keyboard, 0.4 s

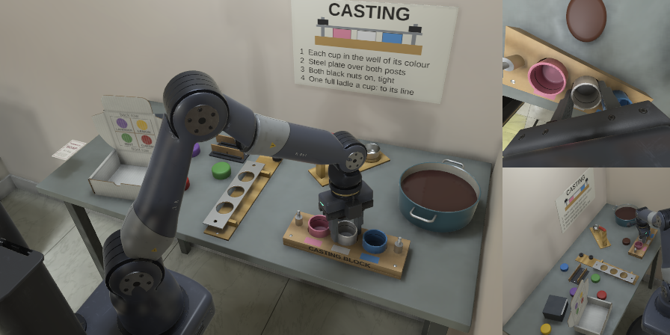R 143 784 710, 3 100 -7, 95 0 31, 48. Base. Camera 824, -6 62 78, 99 10 0

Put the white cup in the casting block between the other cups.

> a1 f2 z18
